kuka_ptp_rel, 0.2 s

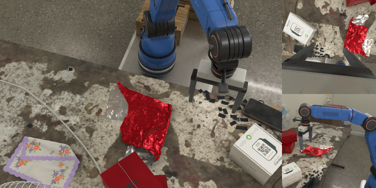R joints -29 18 66 0 95 29, 890 271 945, 1 0 -100, 0 -100 0, 126. Camera 1545 245 1914, -53 -17 -83, -30 95 0

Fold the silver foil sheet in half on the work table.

END
